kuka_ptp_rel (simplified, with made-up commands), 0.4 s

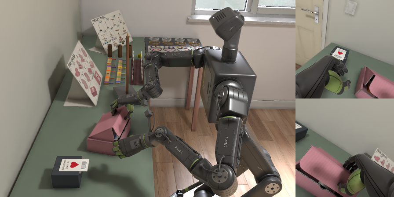R joints 77 22 -95 115 22 -98 101, 492 -37 915, 29 -4 -96, 94 -15 29, 48, tips 15 18 124, 21 81 125, 4 80 125, -12 77 122, -28 79 109. L joints 18 61 -39 130 11 -52 121, 474 191 916, 44 -66 -61, -83 -56 0, 23, tips 15 -28 124, 21 -66 126, 4 -65 125, -12 -66 121, -28 -68 109. Torso joints 407. Base. Camera 379 1283 1755, -1 -87 -49, -100 -1 4

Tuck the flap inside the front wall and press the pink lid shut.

R: PTP_REL {A1 -0.26, A2 -1.12, A3 -4.72, A4 0.55, A5 -7.77, A6 -2.16, A7 3.76}
R: GRIP(27.7)
R: SET_thumb({thumb_x 0.4, thumb_y 2.7, thumb_z -0.4})
R: SET_index({index_x 0.0, index_y -3.1, index_z -0.7})
R: SET_middle({middle_x 0.0, middle_y -2.0, middle_z -0.2})
R: SET_ring({ring_x 0.0, ring_y -3.9, ring_z 0.1})
R: SET_little({little_x 0.1, little_y -3.7, little_z 0.0})
L: PTP_REL {A1 -0.03, A2 -0.03, A3 -0.01, A4 0.00, A5 -0.06, A6 -0.01, A7 0.00}
L: GRIP(23.1)
